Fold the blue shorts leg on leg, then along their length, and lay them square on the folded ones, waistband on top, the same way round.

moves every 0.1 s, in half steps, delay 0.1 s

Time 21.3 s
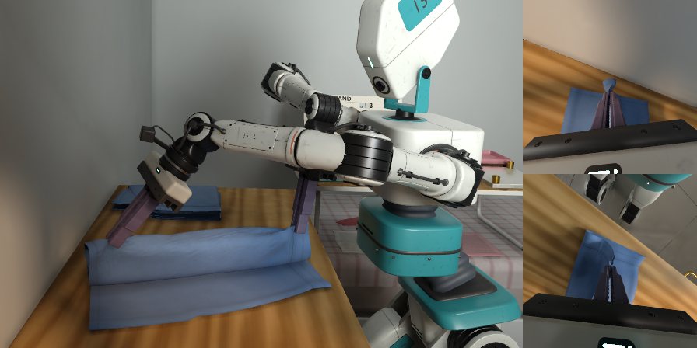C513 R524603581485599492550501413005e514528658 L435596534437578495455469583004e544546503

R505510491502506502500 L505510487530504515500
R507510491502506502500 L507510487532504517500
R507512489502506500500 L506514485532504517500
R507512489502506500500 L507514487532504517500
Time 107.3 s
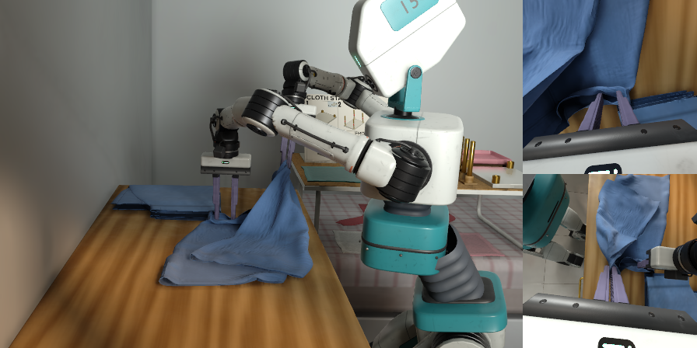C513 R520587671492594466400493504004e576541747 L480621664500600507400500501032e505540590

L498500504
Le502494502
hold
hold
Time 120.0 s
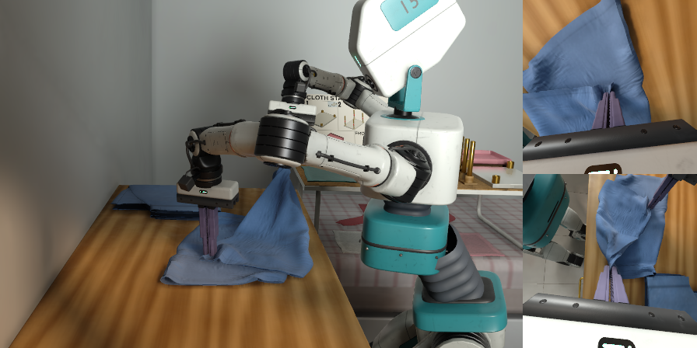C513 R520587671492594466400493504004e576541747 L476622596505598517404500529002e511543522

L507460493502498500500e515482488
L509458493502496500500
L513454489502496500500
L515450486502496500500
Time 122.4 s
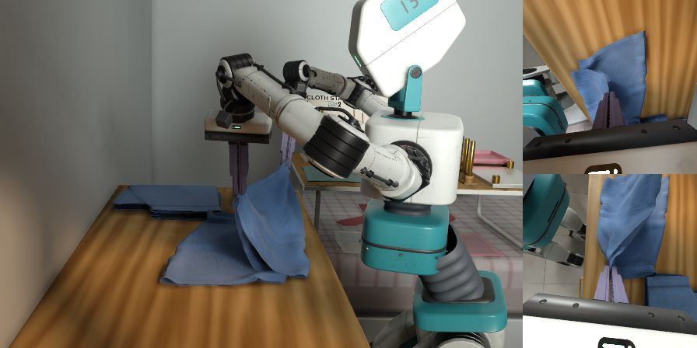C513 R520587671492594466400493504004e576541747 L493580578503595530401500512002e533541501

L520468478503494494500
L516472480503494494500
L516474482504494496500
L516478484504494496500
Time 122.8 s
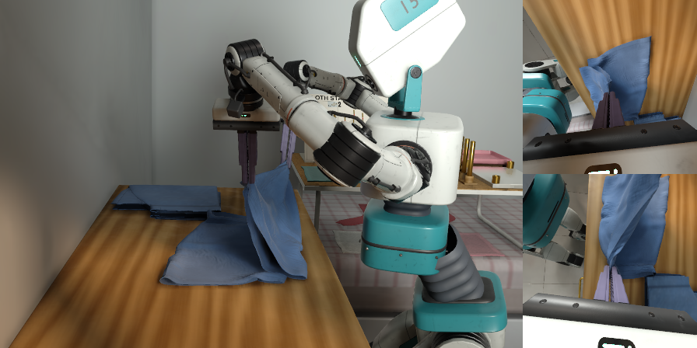C513 R520587671492594466400493505004e576541747 L497573573505594534400503506002e536544498

L513482487502494496500
L509488489502494496500
L507490491504496496500
L505494493
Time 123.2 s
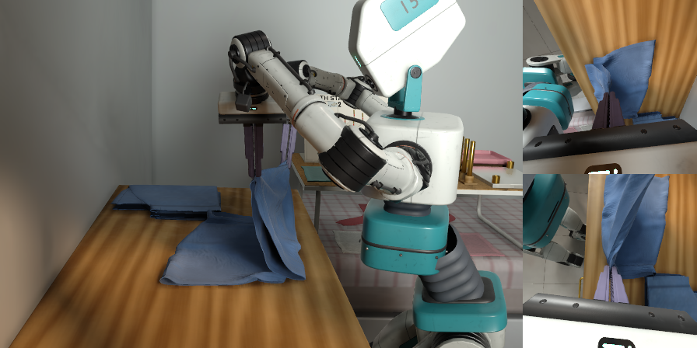C513 R520587671492594466400493504004e576541747 L500569570506593536400506502002e538545497

hold
hold
hold
hold
hold
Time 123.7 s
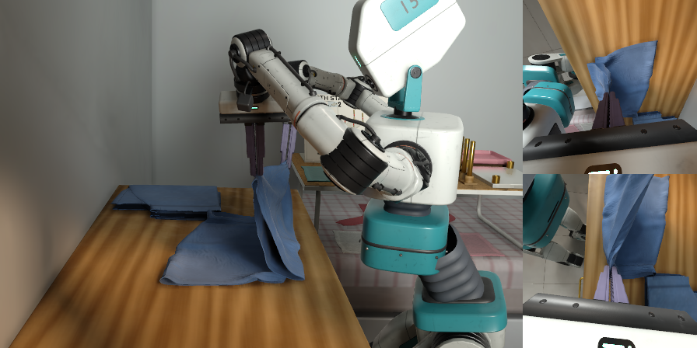C513 R520587671492594466400493504004e576541747 L501568569507592538400507501002e539546496

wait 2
R492500499500500498500 L488504497500498498500
R482500498499500494500 L475510497500498496500
R474504497499500492500 L468516497499498494500
R472504497499500492500 L465518496
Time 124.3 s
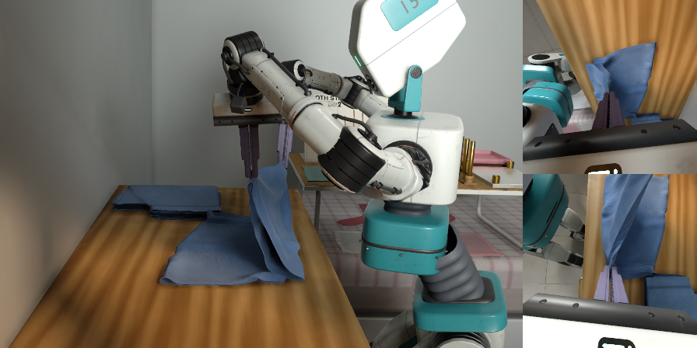C513 R517587670494594466400496504004e573541746 L497569568509592537400509500002e538545497

R472506497501500492500 L463520496499498494500e487488511
R467508495501500492500 L461524494499498492500e485486514
R463512496499500492500 L457528495499498494500
R461514496499500490500 L455530495499498494500
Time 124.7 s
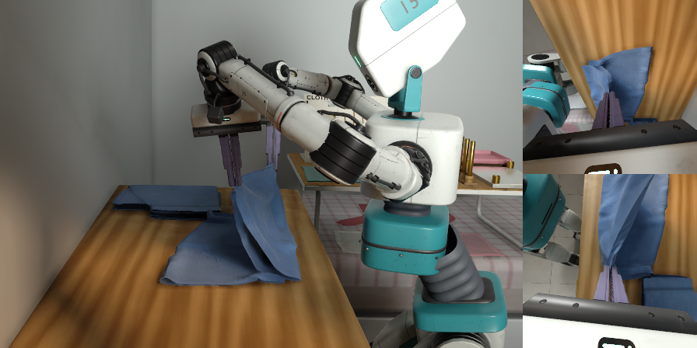C513 R510588669501594466400502504004e566540741 L489574567513592537401515499002e534543499

R459514496501500490500 L453534495497498492500
R459516496501500490500 L453538495497498490500
R457522495501500490500 L453544495497498490500
R457528495501500490500 L453548497497498490500
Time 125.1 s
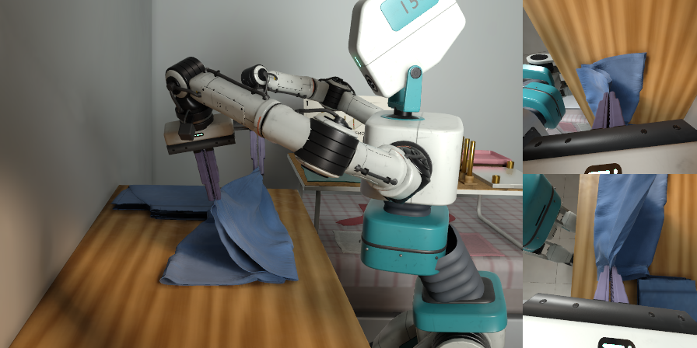C513 R501592668509593466401511504004e557542735 L479582566519591536402522498002e528542504

R455532497501500490500 L453550497495500490500
R458534499501498490500 L455552497495500490500
R459536496501498490500 L459554496497500490500
R465536496501498490500 L465552496497500490500e466506536
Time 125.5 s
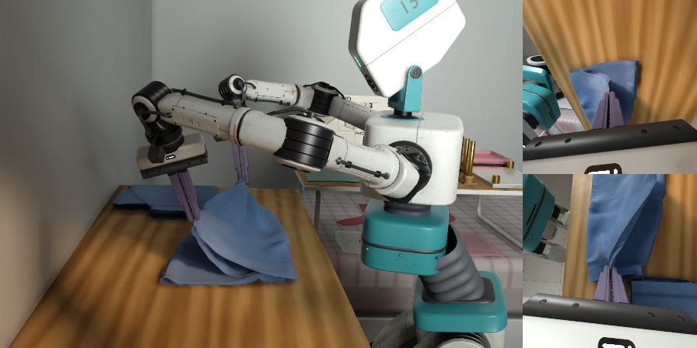C513 R492599668517592466402519503004e547545726 L469594566527590533405530497002e520542512

R480522498501500494500 L480532498
R494506501
hold
hold
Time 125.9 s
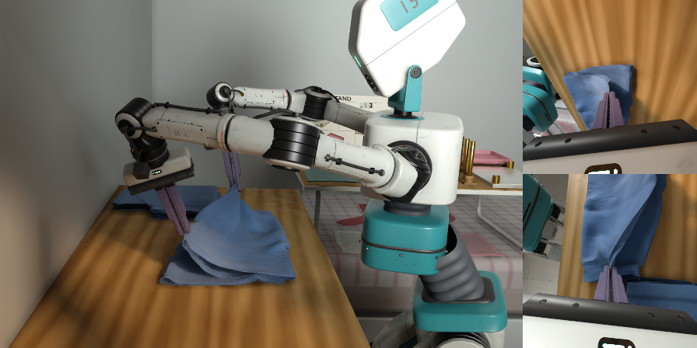C513 R488603667521592467403523503004e542548720 L465599565530590532406533497002e515543517

hold
hold
hold
hold
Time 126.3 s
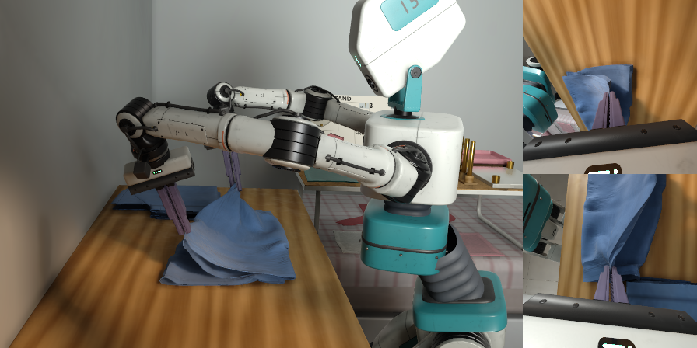C513 R488603667521592467403523503004e542548721 L465599565530590532406533496002e515543516

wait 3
R490506499502498498500 L490510497500498498500
R478514498502498496500 L479520494497498494500
R472522497503498494500 L473530493497500492500
R472526497505498491500 L473534493497500492500
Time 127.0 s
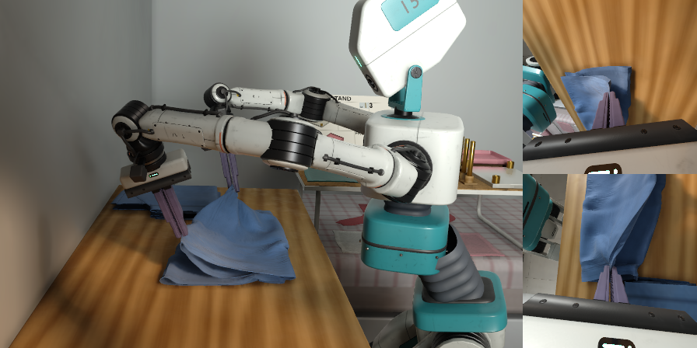C513 R485604667522592468403524502004e540549717 L463601565531589532406535495002e513544519

R475528497503498492500 L477540494495500494500
R482532498503498494500 L483544496495500494500
R486534500504498496500 L488544497498500496500
R490534499 L492542499498500496500
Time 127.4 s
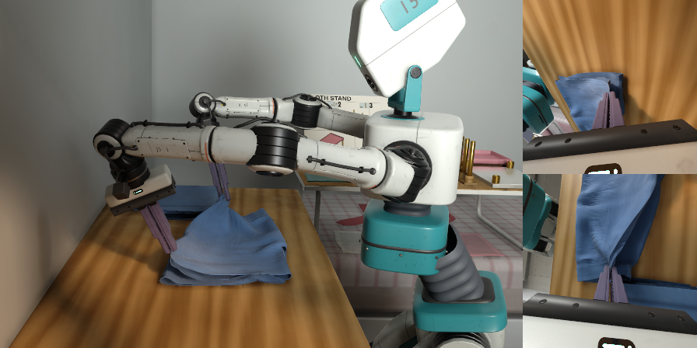C513 R480611666529591470405530501004e533553706 L458610564536588529408540495002e507548526

R492530499502500498500 L494538499
R496526500502500498500 L498530500498502498500
R498514500 L500518498
hold
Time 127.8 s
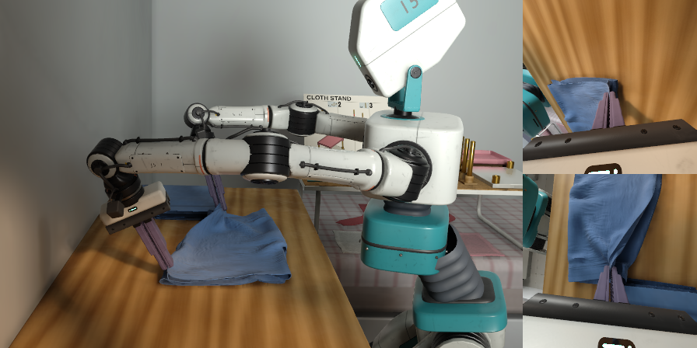C513 R478618666531591472405532501004e531557701 L457618563539588528409542495002e504553529

hold
R502500500
hold
R500500500
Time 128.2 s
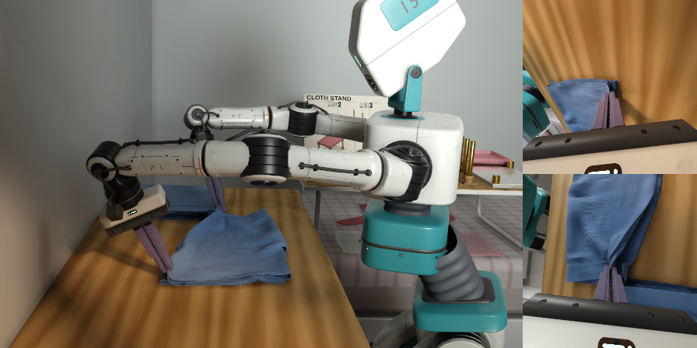C513 R478618666531591472405532501004e531557701 L457619563539588528409542495002e504553529

R500500500500500498500
hold
hold
R500500500500500500512 L500500500502500500514
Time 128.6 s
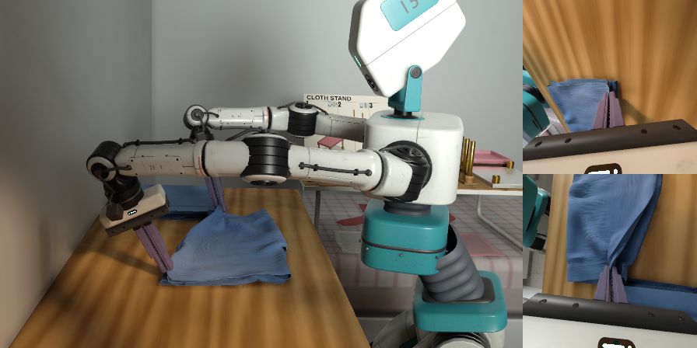C513 R478618666531591472406533501004e531558700 L457619563539588528409542495002e504553529

hold
L500500500
hold
hold
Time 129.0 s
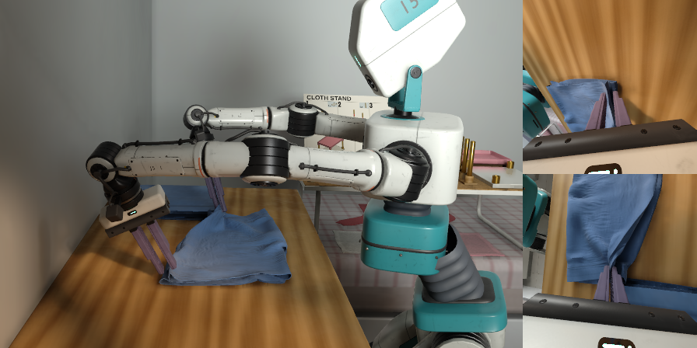C513 R478618666531591472406533501007e531558700 L457619563539588529409542495016e504553529

hold
R500500498500500500514 L500500500500500500514
hold
R500498500 L498498500
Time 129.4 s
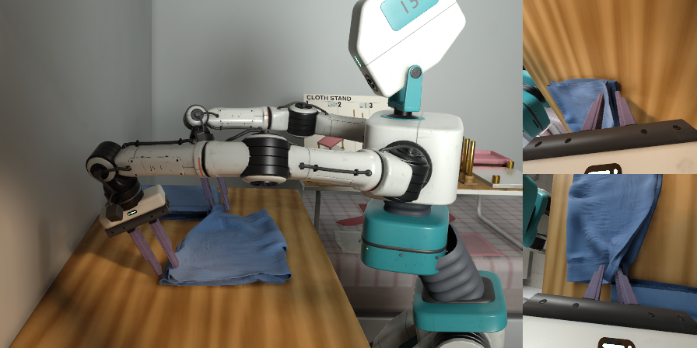C513 R478618666531591472406533501030e531558700 L457619563539588529409542495030e504553529

R498492502 L498492498
R496486504 L496486496
R493476507 L491476493
R491468509 L487468491
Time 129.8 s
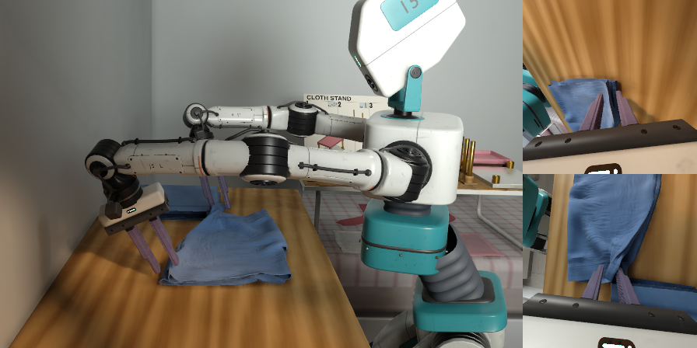C513 R478616667531591472406533501030e531557698 L456617563539588529409542495030e504552531

R487460511 L485462490
R487456511 L485458490
R492470505e495496436 L489470493
R500488500
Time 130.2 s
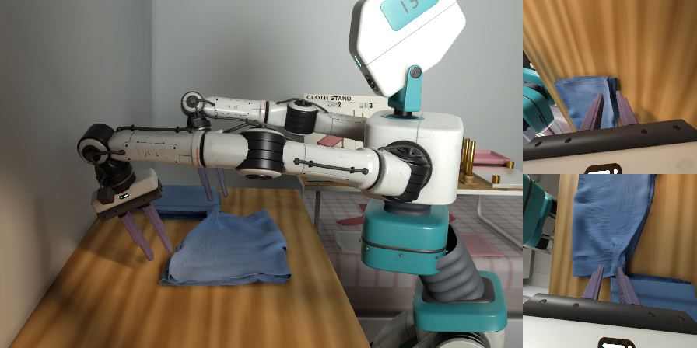C513 R475607669531591471405533501030e529555686 L453608560539588529409542495030e501551536

L500500500498500498500
hold
hold
R500498504502506502500 L503496510500506502500
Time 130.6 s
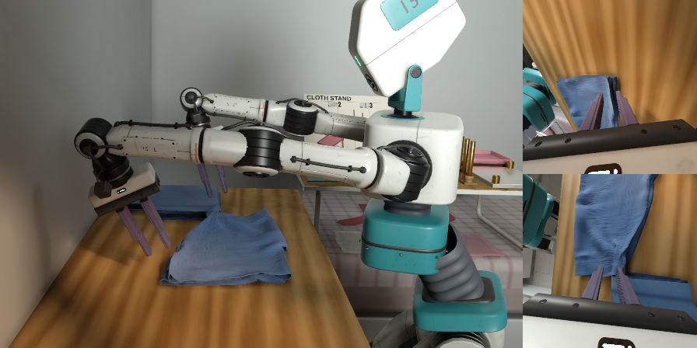C513 R475606669531591472406533501030e529554685 L453608560539588528410542495030e501551537

R506494503502512502500 L506490519498512504500e504480500
R513490505500514504500 L509486527497516506500
R514488502500518504500 L509486531497520506500
R516486502500522504503e530478573 L510484535497524508503
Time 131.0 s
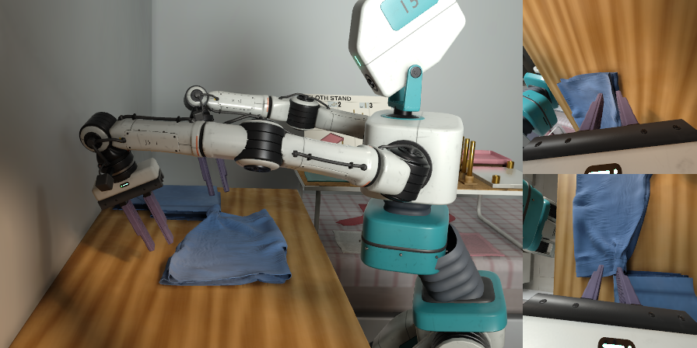C513 R477605670528592471405531508030e532552700 L454606564539589524408540501030e502548537

R519488504500524504500e536476569 L511480543497528508500
R521490506500526504504 L513480545497530508504
R521490504500526504500 L513482549497530510500
R523490504500528504500 L513482551497530510500
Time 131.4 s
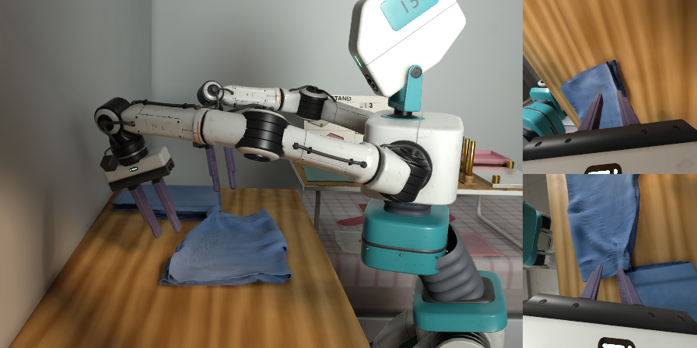C513 R481603671518593468408527528034e541546718 L457602574537592512408534522034e502542540

R525492503501528506500 L515482551497532510500e499472526
R523494506501528506503 L514484555497534510503
R523494506502530504500 L516486555495534511500
R525496505502532504500 L516490557495534511500
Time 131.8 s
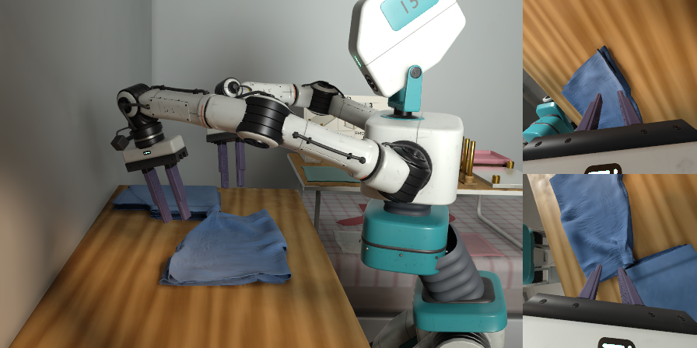C513 R486601672508594466414523545037e548544727 L459598584531595502413528541037e503538544

R527498505501532506500 L516492559495534511500
R525498505501530506503 L516494559497534510503
R525500503502532504500 L516498559499536510500
R525502503504532502500 L514502559501536510500e503484532
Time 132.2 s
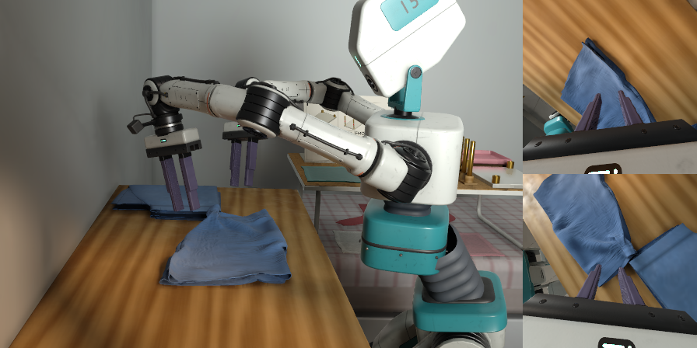C513 R491600673495594467426519565040e557542736 L463596597523597491425523562040e503534552

R525504505504532502500 L515502561503534508500
R525506505502532502504 L517500561503534508504
R525510503502532502500 L517500561503534508500
R523512504504532502500 L514500559505534510500
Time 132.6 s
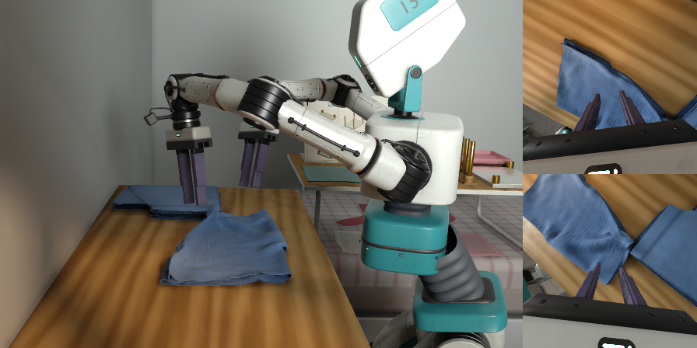C513 R497601674486595472444516582044e565539740 L467597610513598487443518580044e503532559

R523512504504530502500e523480506 L514502557505532508500
R523514504504530502503e521484506 L514502555503532508503
R521514506502528502500e517490504 L514502555503530508500
R521516506502526502500 L514502555503528508500
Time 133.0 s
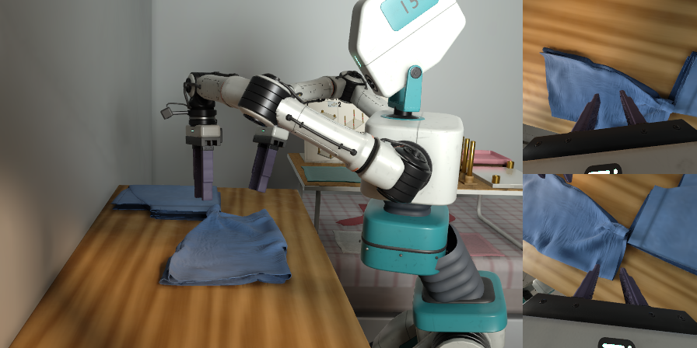C513 R502605675477595480468512594047e570536742 L470597625502599488467512594047e503530567

R519516504502526502500 L513502551503528508500
R518516502504526502503 L513502547503526506503e505494530
R518516502504524502500 L511504545503524506500e505494530
R514516502502520502500 L508504539501522506500e505498526
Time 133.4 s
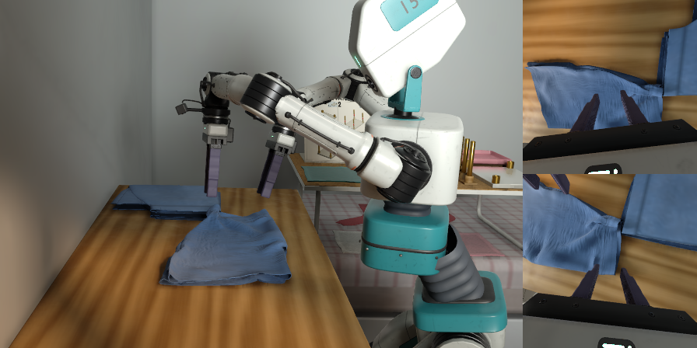C513 R506608675473595486485510598050e572534742 L473597635496599489484510598050e504530572

R508510501500512500500 L505502526500514504500
hold
hold
R500500500 L500500498
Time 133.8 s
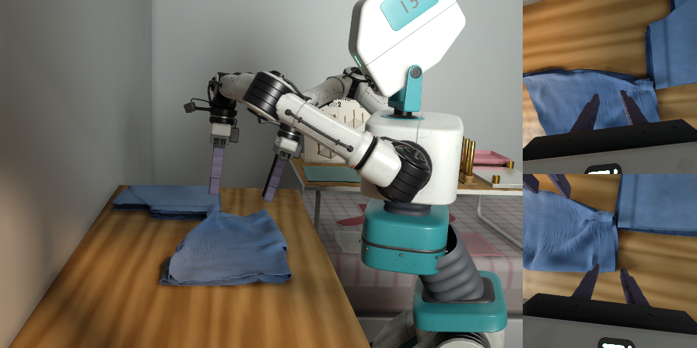C513 R508610676471595490494509599050e572533742 L474598640492599490495509599050e505530576

R498502502
R492516501502496500500
R484530502502494500497
R480536502502494500500
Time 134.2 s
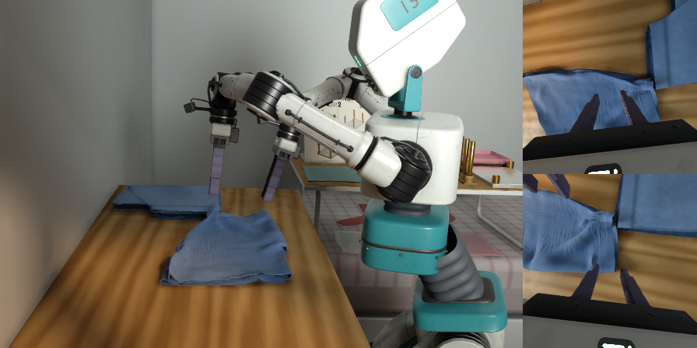C513 R507611676471595490493509599050e571534742 L474598640492599491494509599050e505530576

R480534502502494502500
R488526501
R496522500
R500520500500500500500
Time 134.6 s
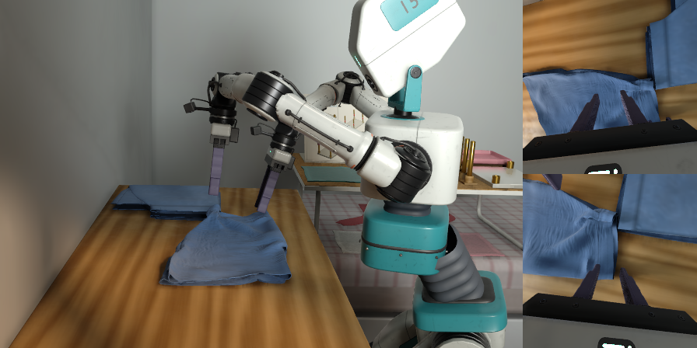C513 R504618676472595490489507599047e567537741 L474598640492599491494509599050e505530576

R500520500
R500518500
R500518500
hold
